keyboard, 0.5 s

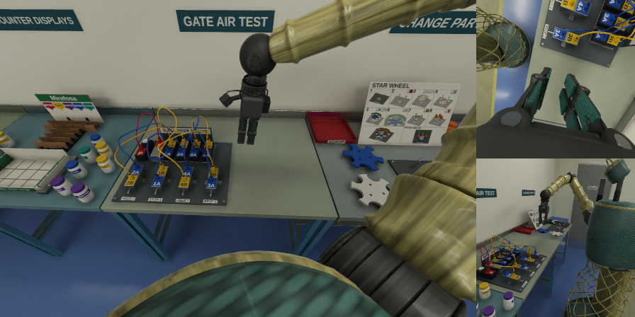R 24 381 466, -9 100 1, 4 -1 100, 28. Base. Head -30 46. Camera 670, 0 72 69, 100 0 0

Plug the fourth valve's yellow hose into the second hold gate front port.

> a1 s1
